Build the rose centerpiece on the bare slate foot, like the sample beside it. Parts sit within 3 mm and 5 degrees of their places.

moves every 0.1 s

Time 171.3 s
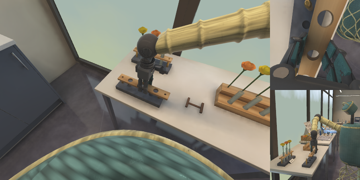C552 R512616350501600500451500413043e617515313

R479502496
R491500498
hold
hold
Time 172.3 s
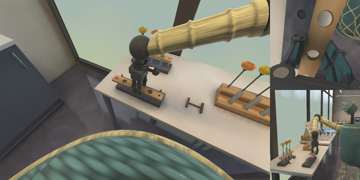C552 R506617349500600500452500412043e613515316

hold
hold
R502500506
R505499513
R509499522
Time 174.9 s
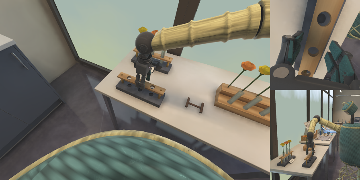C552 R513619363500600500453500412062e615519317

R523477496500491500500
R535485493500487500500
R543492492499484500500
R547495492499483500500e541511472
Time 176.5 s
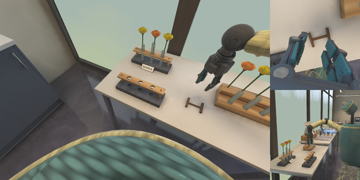C552 R591608348499600500551500414045e670534259

R548496491500482499500
R547497491500482499500
R547497492500482499500e512513467
R548496492500482499500e511514468
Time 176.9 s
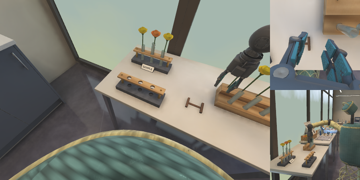C552 R613606344499600500573500431045e676540243

R545497492500483499500
R540498493500484499500
R529498495499489499500
R517498497500493499500
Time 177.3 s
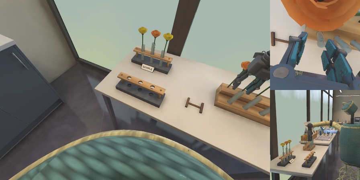C552 R630605341500600500586500449045e679544232

R507498499
R502499500500499500500
hold
hold
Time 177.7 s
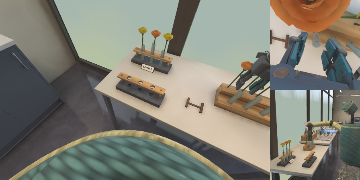C552 R633605341500600500588500452045e679544231

hold
hold
R499499500
R498499500
hold
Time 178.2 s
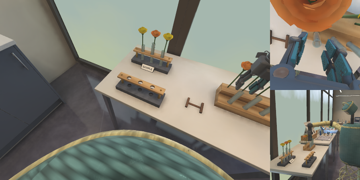C552 R632605341500600500588500452045e679544231

hold
hold
R501504499
R502509497
R502516497
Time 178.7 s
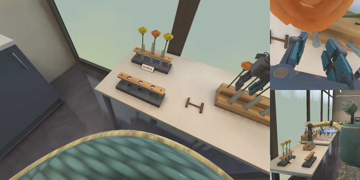C552 R633607340500600500588500452045e680545230

R502521497
R501522498
R500520499
R499515500
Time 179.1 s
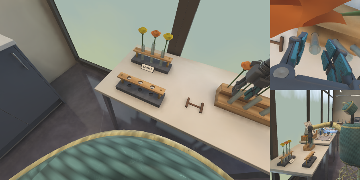C552 R633616339500600500588500452045e680548230

R499511500
R499506500
hold
hold
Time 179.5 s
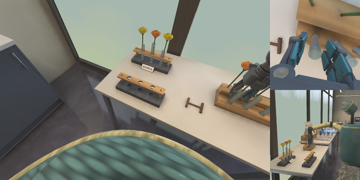C552 R633620339500600500588500452045e680549230

R499500500500500499460
R499500500500500499460
R499500500500500500460
R500499500500500500478
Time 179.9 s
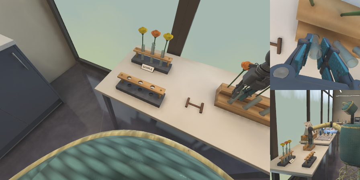C552 R633620339500600500588500452021e680549230

hold
hold
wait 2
R499493500e500501500
R499484500e500499498
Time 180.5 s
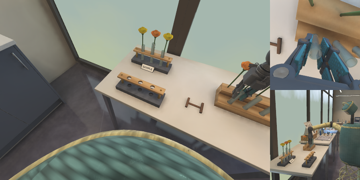C552 R633618339501600500588500452021e680549230

R498473500
R495465501
R484467504
R471474507
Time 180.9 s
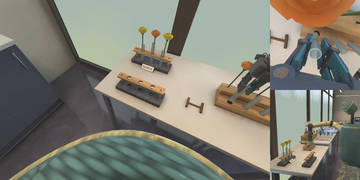C552 R630605340500600500588500452021e679544231

R459483511
R452490512
R450493512e490489534
R449493512
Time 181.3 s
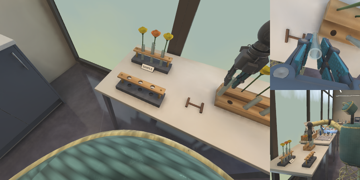C552 R611600345501600500588499452021e675537245

R449494512
R450494513
R449493513
R450493512
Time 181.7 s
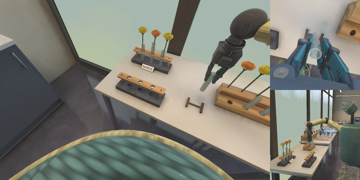C552 R588597351501600500588499452021e667530262

R450493512e479490538
R450493512
R450494513
R449493512
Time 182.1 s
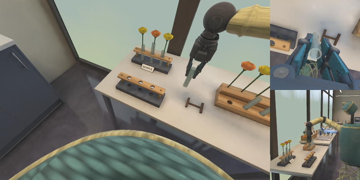C552 R566594356501600500588499452021e656525279

R450493512
R451493512
R450493512
R450493512
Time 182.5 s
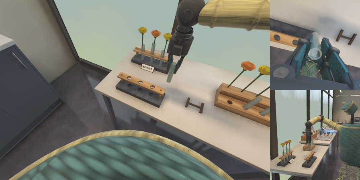C552 R544591362501600500588499452021e641519295

R450493512
R450494513
R450494512
R450493512
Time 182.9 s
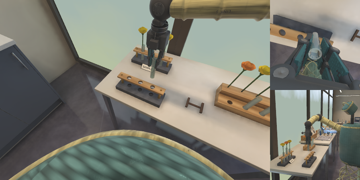C552 R522588367501600500588499452021e624515308

R450493512
R450496512
R454500511
R459505510
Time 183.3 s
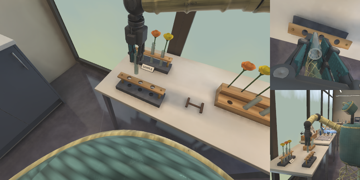C552 R500587373501600500588499452021e605513319

R473510506
R488512503
R497507501
hold
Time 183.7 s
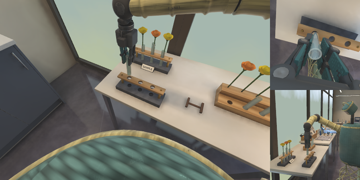C552 R492591375501600500588499452021e598515323

hold
hold
hold
R502500500
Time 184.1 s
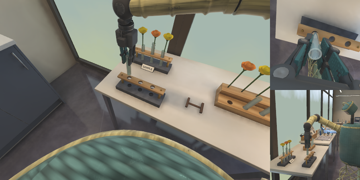C552 R492591375501600500588500452021e599515323

hold
hold
hold
R499506498
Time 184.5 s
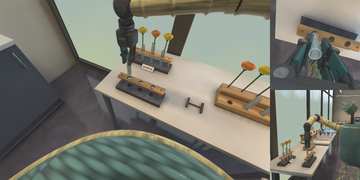C552 R493591374501600500588500452021e599515323

R498512497500500501500
R499514498
R500513499
R499513499
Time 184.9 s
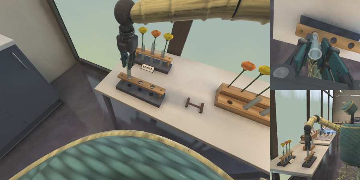C552 R492597374500600500588500452021e599518324

R499514499
R500516500
R500522500
R500525500
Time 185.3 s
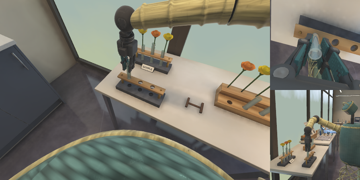C552 R492603374500600500588500452021e599520325

R500525500
R500525500
R500525500
R500523500
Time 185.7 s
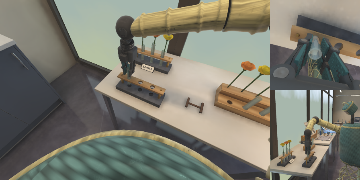C552 R492611374500600500588500452021e599524327

R500520500
R500518500
R500518500
R500517500
